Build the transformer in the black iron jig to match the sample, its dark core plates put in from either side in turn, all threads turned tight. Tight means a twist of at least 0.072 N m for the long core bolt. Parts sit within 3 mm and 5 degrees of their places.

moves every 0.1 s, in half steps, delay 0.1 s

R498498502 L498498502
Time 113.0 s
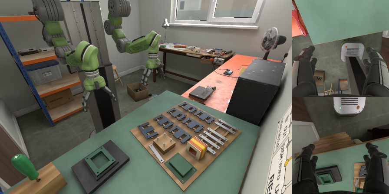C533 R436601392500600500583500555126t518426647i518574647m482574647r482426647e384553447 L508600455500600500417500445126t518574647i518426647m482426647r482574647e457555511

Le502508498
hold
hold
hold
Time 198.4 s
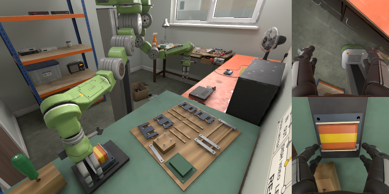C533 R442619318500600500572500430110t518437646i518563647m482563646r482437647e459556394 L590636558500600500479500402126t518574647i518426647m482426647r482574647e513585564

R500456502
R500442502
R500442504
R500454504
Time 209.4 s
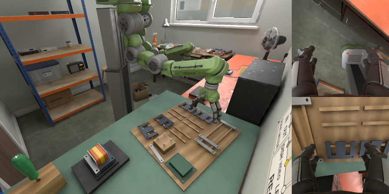C533 R573620391500600500441500581126t518428647i518570647m482570647r482429647e513567439 L590636559500600500479500402126t518574647i518426647m482426647r482574647e513585564

hold
R498496502t500504500i500497500m500497500r500503500
R496494502t500511500i500491500m500491500r500509500
R494494503t500513500i500488500m500488500r500512500
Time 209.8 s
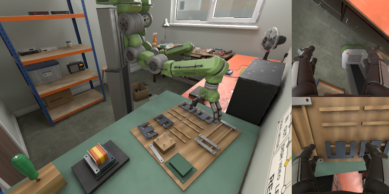C533 R573619391500600500441500581125t518430647i518571647m482571647r482429647e513567439 L590636559500600500479500402126t518574647i518426647m482426647r482574647e513585564

R494504503t500510500i500489500m500489500r500511500
R496516502t500506500i500489500m500489500r500511500
Rt500504500i500489500m500489500r500511500
R498504500t500504500i500489500m500489500r500511500
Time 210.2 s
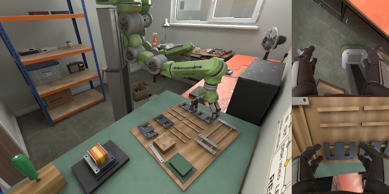C533 R572621392500600500441500580098t518443647i518556647m482556647r482444647e512568439 L590636559500600500479500402126t518574647i518426647m482426647r482574647e513585564

Rt500506500i500489499m500489499r500511499
Rt500507500i500488494m500489494r500511494
Rt500508500i500488489m500488489r500512489
Rt500509498i500488486m500487486r500513486
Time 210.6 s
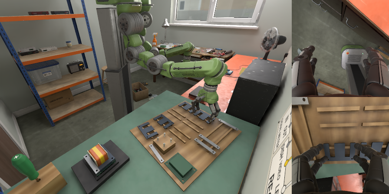C533 R572622391500600500441500581075t518450647i518541643m482541643r482459643e512568439 L590636559500600500479500402126t518574647i518426647m482426647r482574647e513585564

Rt500509494i500489489m500489489r500511489
Rt500509491i500495495m500495495r500505495
Rt500509488i500497498m500498498r500502498
Rt500511490i500497500m500497500r500503500
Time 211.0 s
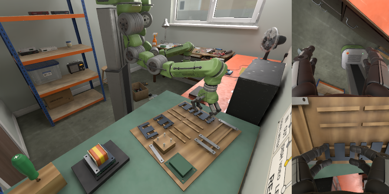C533 R572622391500600500441500581051t518463639i518529631m482529631r482471631e512568439 L590636559500600500479500402126t518574647i518426647m482426647r482574647e513585564

Rt500509494
Rt500501502i500497499m500496499r500504499
R498504502t500494503i500499500m500499500r500501500
R498522504t500501498
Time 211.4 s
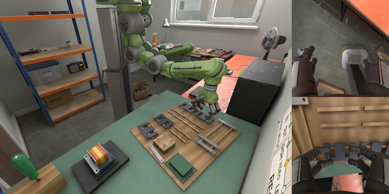C533 R572622391500600500441500581040t518470634i518526630m482526630r482474630e512568439 L590636559500600500479500402126t518574647i518426647m482426647r482574647e513585564

R498536504500498498500t500500497i500498500m500498500r500502500
R498532502t500499498i500501500m500501500r500499500
R498518500t500503499i500501500m500501500r500499500
R498506502t500500499i500498499m500498499r500502499
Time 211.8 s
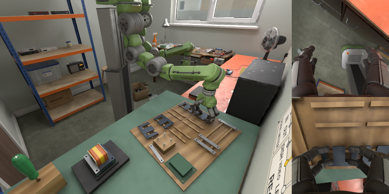C533 R572628392500600500440500580041t518469632i518526631m482526631r482474631e511571440 L590636559500600500479500402126t518574647i518426647m482426647r482574647e513585564

Rt500502499i500494498m500494498r500506498
R498500502t500503500i500501500m500501500r500499500
hold
hold
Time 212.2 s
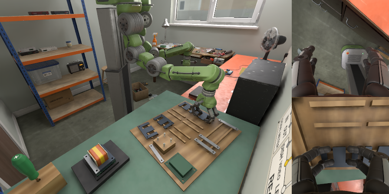C533 R572629392501600500440500580035t518473631i518524630m482524630r482476630e511572440 L590636559500600500479500402126t518574647i518426647m482426647r482574647e513585564

Rt500502500i500500501m500500501r500501501
Rt500505500i500496501m500496501r500505501
Rr500505500
Rt500504500i500495500m500495500r500506500
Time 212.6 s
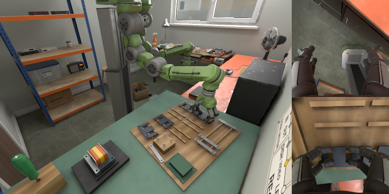C533 R572629392500600500440500580029t518477631i518523631m482523631r482477631e511572440 L590636559500600500479500402126t518574647i518426647m482426647r482574647e513585564

Rt500498500i500495500m500495500r500501500
Ri500495500m500495500
Rt500499499i500499499m500499499r500502499
Rt500503499i500497498m500496498r500506498
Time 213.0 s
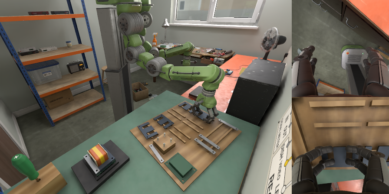C533 R572628392501600500440500580027t518476631i518519631m482519631r482478631e511572440 L590636559500600500479500402126t518574647i518426647m482426647r482574647e513585564

Rt500504498i500496497m500495497r500508497
Ri500495498
Rt500503499i500494497m500493497r500509497
R498488502t500504498i500493496m500492496r500509496
R498476500i500492496r500510496
R497476488498502500500
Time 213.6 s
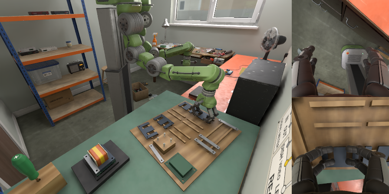C533 R572628392500600500440500580026t518478630i518520630m482520631r482478631e511572440 L590636559500600500479500402126t518574647i518426647m482426647r482574647e513585564

R494486473
R494504475
R497518488
R498518498
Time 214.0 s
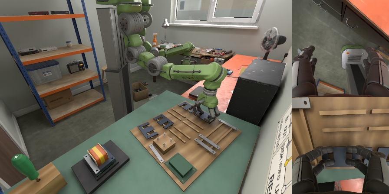C533 R571626388500600500441501581026t518478630i518520630m482520631r482478631e512570437 L590636559500600500479500402126t518574647i518426647m482426647r482574647e513585564

R500504502500500500500
hold
hold
R498500502i500493497
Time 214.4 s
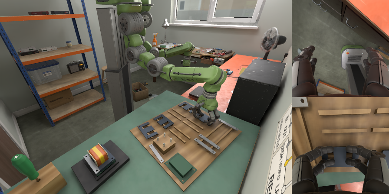C533 R571628387500600500441500581026t518478630i518520630m482520631r482478631e512571437 L590636559500600500479500402126t518574647i518426647m482426647r482574647e513585564

Rt500502499i500497498m500496498r500504498
Rt500499500i500501500m500501500r500500501
Rr500499500
Rt500498500i500502500m500502500r500498500
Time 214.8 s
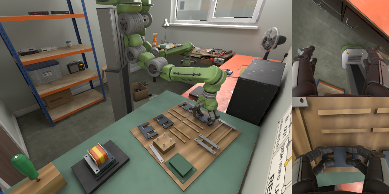C533 R571629387500600500441500581027t518477630i518520630m482521631r482478631e512571437 L590636559500600500479500402126t518574647i518426647m482426647r482574647e513585564

Rt500497500i500503500m500503500r500497500
Rt500495500i500505500m500505500r500495500
Rt500495500i500507500m500507500r500494500
hold
hold
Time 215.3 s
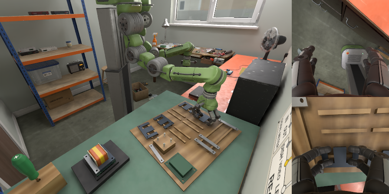C533 R571629387500600500441500581038t518472630i518526630m482526631r482473631e512571437 L590636559500600500479500402126t518574647i518426647m482426647r482574647e513585564

hold
Rm500502500
Rr500499499
R498490502m500502500
R498476502t500501501i500501501r500499500
R498468502
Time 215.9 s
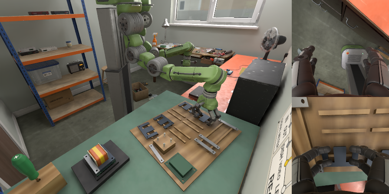C533 R571627387500600500441500581041t518471630i518528630m482529630r482471630e512571437 L590636559500600500479500402126t518574647i518426647m482426647r482574647e513585564

R498468502m500499500
R498478502r500501500
hold
hold
